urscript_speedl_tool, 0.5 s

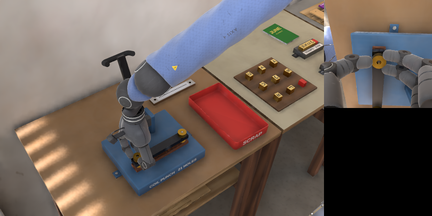R -80 894 680, 1 100 -1, -55 1 83, 17, tips 0 -21 159, 15 18 160, -15 18 161. Camera 1779, -1 71 71, 100 1 0

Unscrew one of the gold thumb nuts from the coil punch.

speedl(in_tool([0.001, 0.001, 0.001, 0.00, 0.00, 1.25]), a=5)
rq_move(208)
set_thumb([0.000, -0.008, 0.001])
set_index([0.000, 0.008, 0.000])
set_middle([0.000, 0.012, -0.002])
